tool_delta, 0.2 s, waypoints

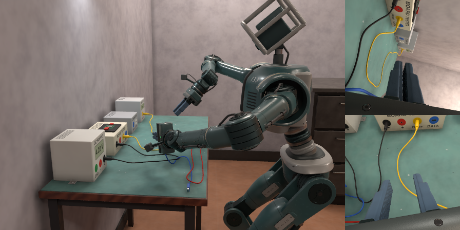R 17 334 1432, -70 71 -11, -15 1 99, 34. L -68 385 1245, -42 18 89, -8 -98 16, 3. Base. Camera 1280, 0 24 97, 100 1 0

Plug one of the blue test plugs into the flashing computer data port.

R527417524500500500500 L491514576480467503497
